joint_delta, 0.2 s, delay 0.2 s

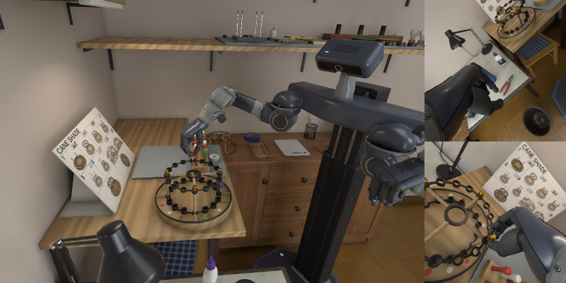R joints 63 100 -72 106 73 -85 58, 501 -271 166, 0 0 -100, 97 -25 0, 6, tips 15 34 124, 24 57 126, 6 55 125, -10 42 56, -22 42 51. L joints 101 83 -30 121 126 -105 0, 248 299 231, 0 -1 -100, -82 57 0, 7, tips 15 -31 125, 15 -62 125, 6 -44 74, -10 -41 66, -21 -39 59. Torso joints 558. Base. Camera 892 497 639, -48 -76 -44, -85 52 3

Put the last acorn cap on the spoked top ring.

R505487489512485507507494t501513496i499493498m500494498r500500500l501499501 L500500500500500500500499t500500500i499500500m500500500r500500500l500500500
